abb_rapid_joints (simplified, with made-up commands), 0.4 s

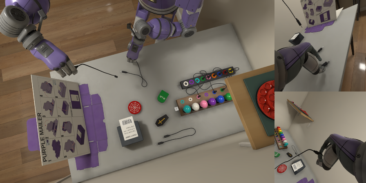R joints 128 26 -74 44 130 -76 -50, 625 -78 520, 16 37 -92, 25 88 40, 0, tips 18 35 107, 19 55 108, 6 45 63, -10 44 56. L joints 16 11 -50 129 -24 -91 44, 312 -2 35, 0 0 -100, -100 3 0, 13, tips 15 -27 124, 15 -67 125, 7 -44 74, -10 -40 66. Torso joints 469. Base. Camera 746 213 1181, -22 -9 -97, -40 92 1
T_ROB_R: MoveAbsJ [128.4,25.9,-74.4,44.2,129.8,-75.6,-49.9], v10, fine, tool0;
T_ROB_R: g_MoveTo 0.0;
T_ROB_R: Set_thumb [17.6,35.4,106.9];
T_ROB_R: Set_index [18.7,55.3,107.8];
T_ROB_R: Set_middle [6.2,44.8,63.1];
T_ROB_R: Set_ring [-9.9,43.6,55.9];
T_ROB_L: MoveAbsJ [16.4,11.2,-50.4,128.8,-24.2,-91.5,44.2], v10, fine, tool0;
T_ROB_L: g_MoveTo 12.6;
T_ROB_L: Set_thumb [15.4,-27.5,124.2];
T_ROB_L: Set_index [15.5,-66.6,125.3];
T_ROB_L: Set_middle [6.7,-43.6,74.0];
T_ROB_L: Set_ring [-9.8,-40.1,65.6];
Set_torso [468.7];
Set_base [0.0,0.0,0.0];

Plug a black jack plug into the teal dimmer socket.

T_ROB_R: MoveAbsJ [122.1,36.1,-77.8,71.7,127.7,-57.7,-40.7], v300, fine, tool0;
T_ROB_R: Set_thumb [18.0,44.5,101.9];
T_ROB_R: Set_index [20.7,45.4,101.1];
T_ROB_R: Set_ring [-9.9,43.6,55.8];
T_ROB_L: MoveAbsJ [20.4,12.6,-43.3,136.9,-13.0,-97.9,37.1], v150, fine, tool0;
T_ROB_L: g_MoveTo 12.9;
T_ROB_L: Set_thumb [15.5,-27.4,124.2];
T_ROB_L: Set_index [15.5,-66.5,125.3];
T_ROB_L: Set_middle [6.6,-43.1,74.3];
Set_torso [467.6];
Set_base [0.0,-0.1,0.0];
